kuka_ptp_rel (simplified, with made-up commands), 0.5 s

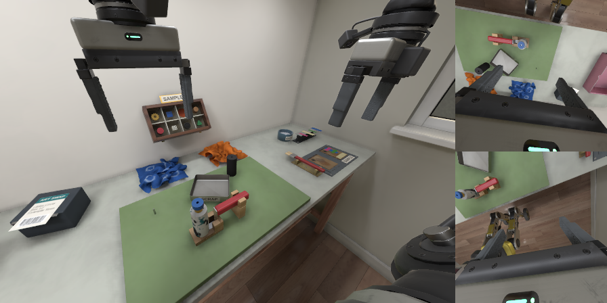R joints 30 131 -7 107 136 -101 11, 253 -408 1174, 3 6 -100, -4 -100 -6, 110. L joints 136 -3 -105 62 138 -99 62, 400 -56 1188, 0 0 -100, 0 100 0, 110. Torso joints 372. Base. Camera 119 -44 1269, 75 -42 -51, -49 -87 0

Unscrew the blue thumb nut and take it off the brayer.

R: PTP_REL {A1 16.83, A2 -13.00, A3 -16.99, A4 -0.08, A5 -7.72, A6 -1.49, A7 0.51}
L: PTP_REL {A1 -0.04, A2 0.16, A3 -0.03, A4 0.26, A5 -0.03, A6 0.15, A7 0.04}
